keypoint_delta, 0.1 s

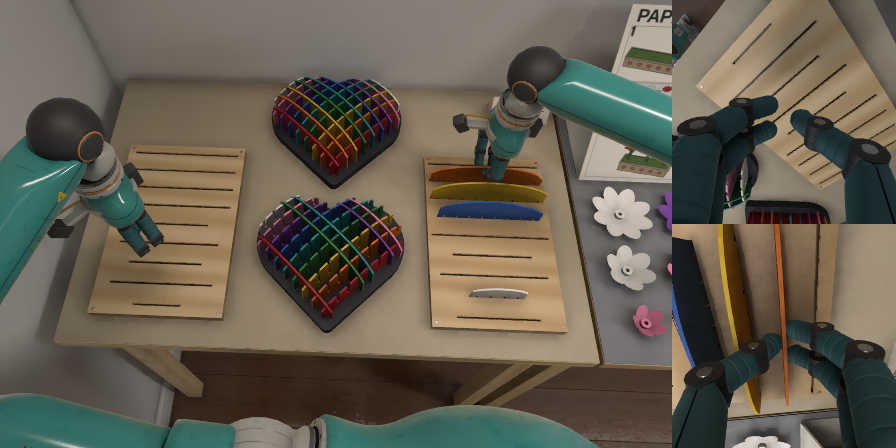R 267 751 504, 0 100 6, 4 -6 100, 2, tips 0 -10 146, 12 10 146, -12 9 147. L -272 677 336, 0 100 1, -68 -1 73, 10, tips 0 14 146, 12 -13 146, -12 -13 147. Base. Camera 819, 1 89 46, 100 -1 0

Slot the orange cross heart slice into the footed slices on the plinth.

R500500500500500504500500495t500501500i500496500m500495500 L500500500497500503503500497t500500500i500500500m500500500 B500500500
